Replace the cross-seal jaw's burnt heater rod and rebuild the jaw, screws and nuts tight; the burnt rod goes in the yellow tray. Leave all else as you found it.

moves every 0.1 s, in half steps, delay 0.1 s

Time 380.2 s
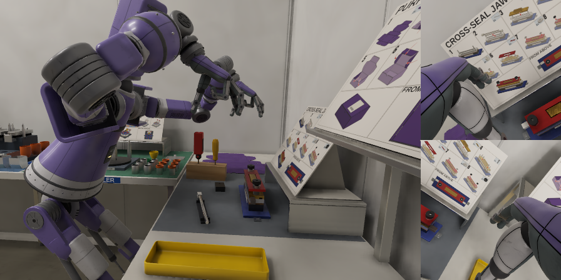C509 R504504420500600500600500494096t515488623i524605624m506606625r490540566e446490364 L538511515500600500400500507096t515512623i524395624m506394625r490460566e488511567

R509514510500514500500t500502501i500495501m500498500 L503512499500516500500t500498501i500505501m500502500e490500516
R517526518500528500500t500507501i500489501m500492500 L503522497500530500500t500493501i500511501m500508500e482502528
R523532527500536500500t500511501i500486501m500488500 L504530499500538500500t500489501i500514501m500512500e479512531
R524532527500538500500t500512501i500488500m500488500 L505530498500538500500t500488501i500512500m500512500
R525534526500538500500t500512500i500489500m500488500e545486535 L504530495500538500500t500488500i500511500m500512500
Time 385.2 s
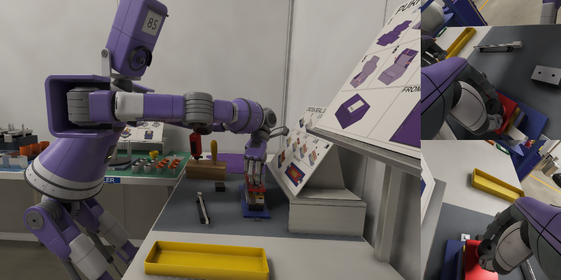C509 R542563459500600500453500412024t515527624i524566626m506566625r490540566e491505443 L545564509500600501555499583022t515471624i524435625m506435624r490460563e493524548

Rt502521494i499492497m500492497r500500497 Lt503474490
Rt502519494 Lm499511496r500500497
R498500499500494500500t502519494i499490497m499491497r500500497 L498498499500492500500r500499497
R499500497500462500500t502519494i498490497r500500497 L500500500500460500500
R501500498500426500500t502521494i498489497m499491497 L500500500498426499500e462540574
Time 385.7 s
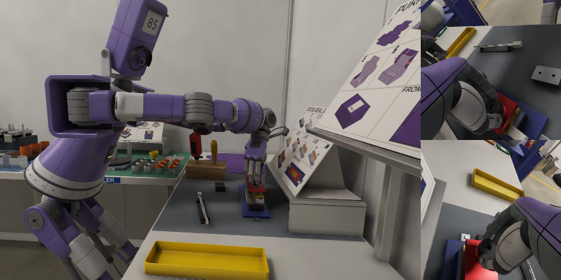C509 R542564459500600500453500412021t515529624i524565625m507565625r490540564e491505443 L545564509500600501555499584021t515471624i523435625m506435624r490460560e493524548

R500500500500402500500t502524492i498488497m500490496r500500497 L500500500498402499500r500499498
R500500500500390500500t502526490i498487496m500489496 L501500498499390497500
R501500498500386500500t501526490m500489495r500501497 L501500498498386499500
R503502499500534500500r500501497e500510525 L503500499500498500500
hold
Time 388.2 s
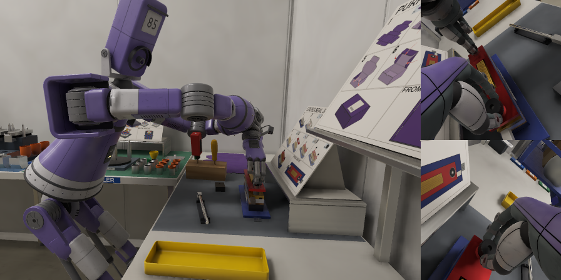C509 R542564459500600500502500400020t514529624i523564625m506564624r490542556e491500431 L545564509500600501508499600020t515470624i524435625m506435625r490458556e486531561

hold
hold
Lt502475490i498514495m500511495r500499499
hold
hold
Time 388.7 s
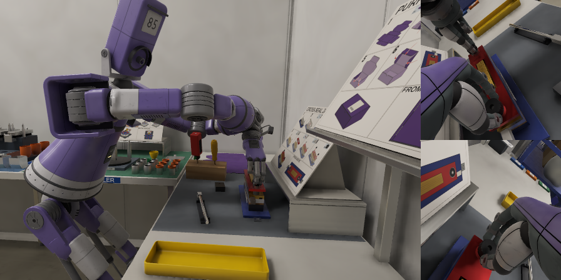C509 R542564459500600500502500400020t514529624i523564625m506564624r490542556e491500431 L545564509500600501508499600020t515470624i524435625m506435625r490458556e486531561

hold
hold
hold
hold
hold
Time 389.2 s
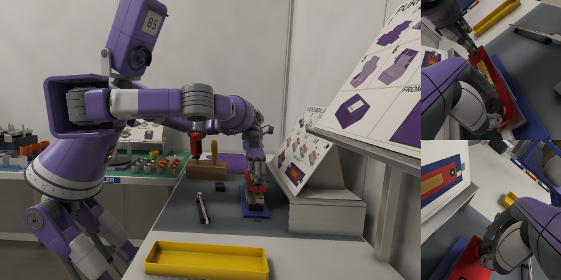C509 R542564459500600500502500400020t514529624i523564625m506564624r490542556e491500431 L545564509500600501508499600020t515470624i524435625m506435624r490457555e486531561

hold
hold
hold
hold
hold
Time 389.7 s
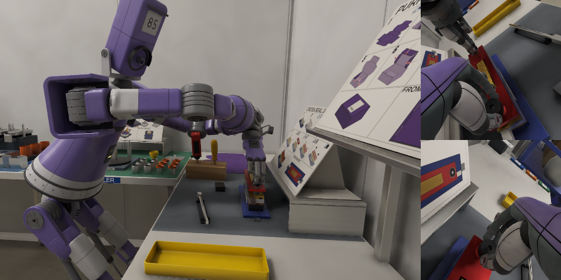C509 R542564459500600500502500400020t514529624i523564625m506564624r490542556e491500431 L545564509500600501508499600020t515470624i524435625m506435624r490457555e486531561

hold
Le501492504
Rt504527490r500501499 Le501476515
Le503462522
Le502454524
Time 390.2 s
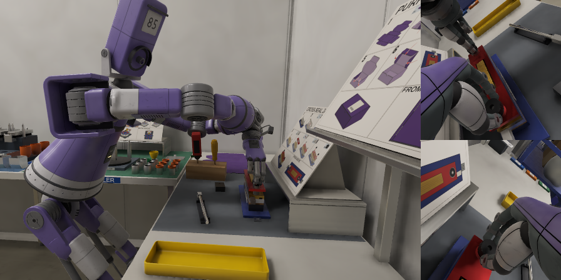C509 R542564459500600500502500400020t514529624i523564625m506564624r490543556e491500431 L545564509500600501508499600020t515470624i524435625m506435624r490457555e486529562

Le503452522
Le505454516
Le504456512
Le502452511
Le504454508
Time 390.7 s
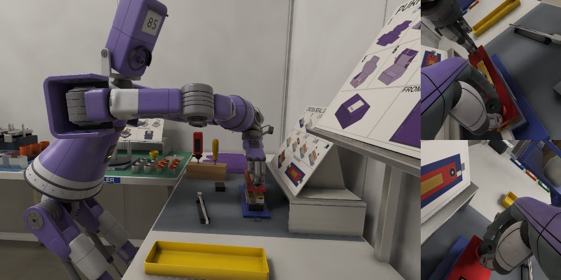C509 R542564459500600500502500400020t514529624i523564625m506564624r490543555e491500431 L545564509500600501508499600020t515470624i524435625m506435624r490457555e487518567

Le502456505
Le504458501
Le505454498
Le504454495
Le505454491
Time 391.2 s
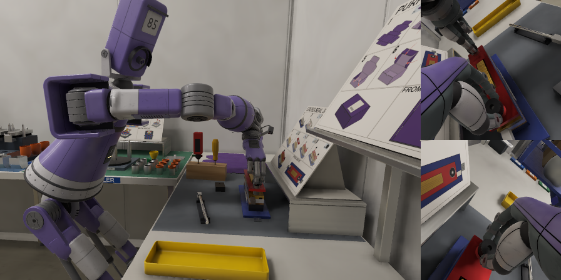C509 R542564459500600500502500400020t514529624i523564625m506564624r490543555e491500431 L545564509500600501508499600020t515470624i524435625m506435624r490457555e488506568

hold
Le501486496
hold
hold
R498500499 L501500498
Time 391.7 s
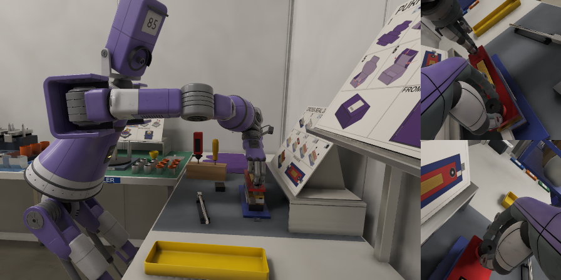C509 R542564459500600500502500400020t514529624i523564625m506564624r490543555e491500431 L545564509500600501508499600020t515470624i524435625m506435624r490457555e488500567

R498500499500494500500 L499498497500492500500
R498500499500456500500 L499498497500454500500
R498500499500416500500 L501500498500416500500e465456547
R498500499500406500500 L501498498500408500500
R500500500500418500500e488472437 L501498498498418499500e480426508
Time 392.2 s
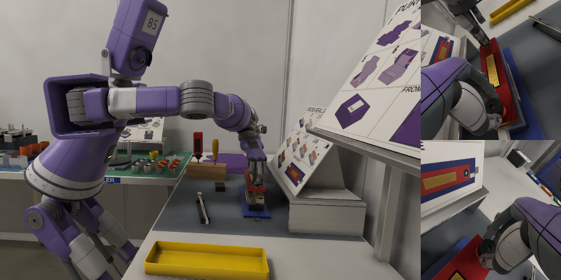C509 R541563459500600500531500405020t516529624i523565625m506564624r490543555e491497424 L545564509500600501478499598020t515471624i524436625m506436624r490457555e485496573

R500500500499426502500 L501500496499424497500
R500500500500438500500 L501500496499438497500
R500500500502450501500t500526491 L501498498500450500500e501428454
R500500500502458501500 L502498501499456502500e502460469
R500500500500460500500 L502500501500458500500e503486484
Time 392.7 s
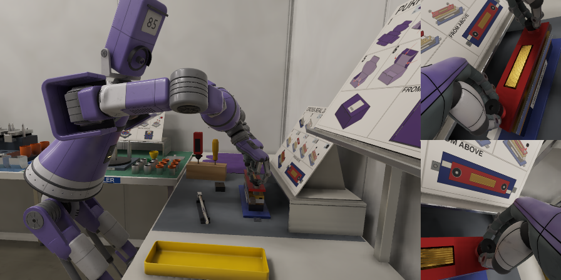C509 R541563459500600500581500442019t516530624i523565625m506564624r490543555e487493409 L545564509500600501426499567020t513471623i524436624m506435624r490457555e482475568

R500500500500460500500 L503500499500458500500e502504501
R500502500500444500500 L501500498500442500500t506474491e505534516
R500502500502416501500e471496437 L503500499500414500500e514564520
R500500500502398501500 L503500499501398498500e527576501
R500502500502398501500 L502498501501396498500
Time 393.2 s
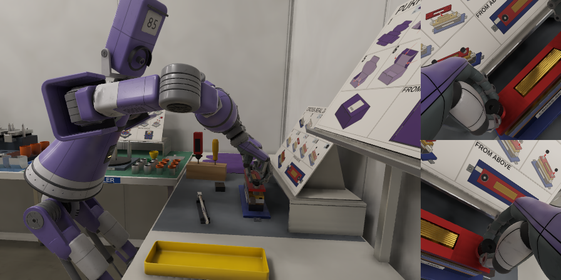C509 R541563459500600500599500487020t515530624i523565625m505564624r490543555e482491398 L545564508499600501403499523020t513471623i524436624m506435624r490457555e483479568

R500502500500406500500 L502500501501404498500
R499502502500416500500e489492482 L502500501501416498500
R499502502500426500500 L502500501500426500500
R501502503500432500500 L502500501502428501500
R501502503500428500500e503574491 L500500500502426501500
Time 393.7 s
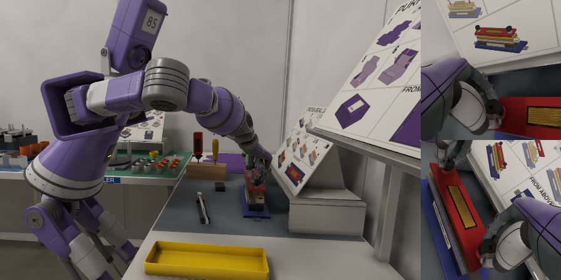C509 R541563458500600499578501563020t514530624i523565625m505565624r490543555e477491390 L545564508500600500416500446020t514471624i524437624m506436624r490457555e491486557

R501500503500422500500t501526490e508596501 L502500501502422501500t506473490
R499500502502418501500e514592520 L500500500499418502500e520516435
R499502502502406501500 L501500503500406500500
R499502502500392500500 L501500503500392500500e516528423
R499502502500388500500 L500500500500388500500
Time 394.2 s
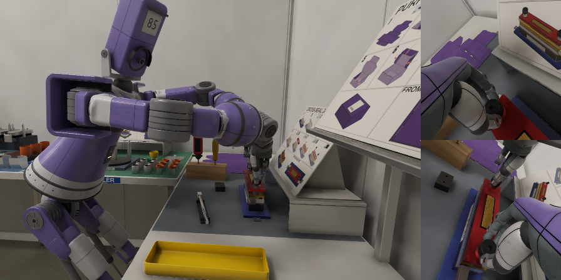C509 R541563458500600500518500598020t514529624i523564625m505564624r490543555e480510393 L545564508501600500473500404020t514471624i524437624m506436624r490457555e496491541

R499502502499394502500 L500500500499394502500
R499500504499428502500 L500500500499428502500t507473490
R497500503497470501500
L498500499500494500500
hold
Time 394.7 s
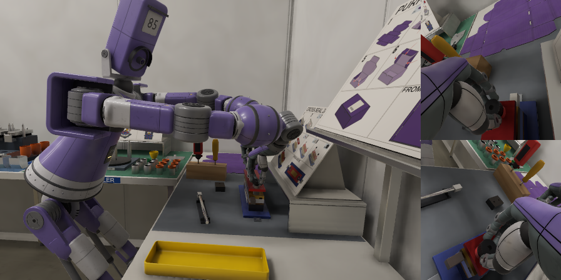C509 R542563458500600501450499587020t514529624i523564625m506564624r490543555e489512415 L545564508500600500543500410020t514471624i524436625m506435624r490457555e498499528

hold
Rt501522492i499491497m500491497 L499500502499502502500t505479493i498511497m500509497
R499500504499502502500t500509498i500496499m500497499 L499500502500504500500t502492498i499504499m500503499
Rt500499500i500501500m500501500 Lt499500500i500499500m500499500
R497502501498508499500t500499500 L500500500500508500500t500501500m500499500
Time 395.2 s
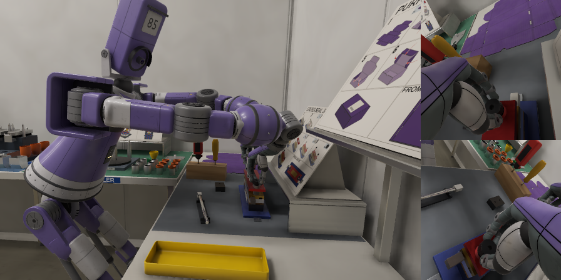C509 R542563458500600501450499587020t514529624i524564625m506564624r490543555e489512415 L545563508500600500542500409021t515471624i524435625m506435624r490457555e498499528

R499502502498544499500t500499500i499502500m500502500e482500437 L502500501499544502500t500501500i500498500m500498500
R498502499497584501500t500499500i500503500m500503500 L502500501499584502500t500501500i500498500m500498500
R497500497499606502500t500496499i500505500m500505500r500499501 L498500499500604500500t500503500i500497500m500496500e488450566
R496500499502608501500r500499505e454482400 L496502501500608500500i500498500m500497500
R498498499503600499500t501498500m500503501r500498507e462460426 L497498501500598500500m500499500
